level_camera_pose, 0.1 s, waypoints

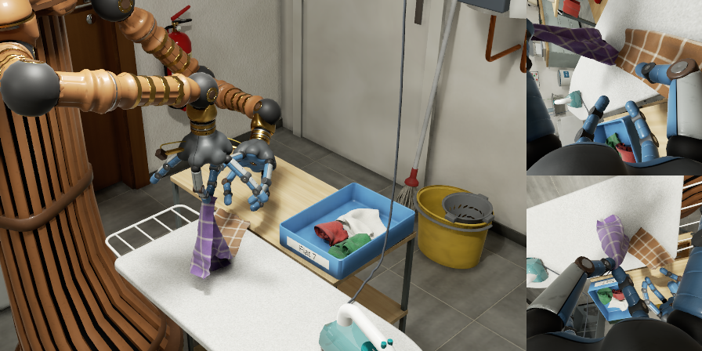R -157 977 1533, 0 100 0, 33 -1 94, 0, tips 0 -11 179, 146 0 157, 0 6 175, -146 0 157. L -76 1124 1738, -24 57 -79, -78 36 50, 67, tips 0 60 179, 139 0 161, 0 -27 179, -45 0 179. Base. Camera 2124, -1 52 86, 100 2 0
R461744633500600500533499594000t500500500i500500500m500500500r500500500 L481781684476557421422536550067t500500500i500500500m500500500r500500500 B500500500

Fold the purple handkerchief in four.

R461744633500600500533500594000t500510494m499493496 L481781684475557422422536551066i501500499m500500499
